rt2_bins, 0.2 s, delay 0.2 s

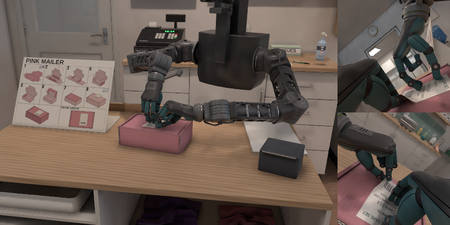R 658 8 88, 3 1 -100, 96 27 3, 29, tips 15 25 125, 24 70 125, 6 69 125, -10 40 66. L 710 66 96, 40 -62 -68, -39 55 -73, 0, tips 16 -37 124, 17 -47 124, 6 -45 63, -11 -44 55. Base. Camera 1608 750 547, -77 -54 -34, -58 82 0

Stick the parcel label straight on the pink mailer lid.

0 128 129 128 127 132 128 171 128 128 128 128 127 129 128 128 128 128 128 128 128 128 128 128 128 128 255 128 128 128 128 127 129 128 128 128 128 128 128 128 128 128
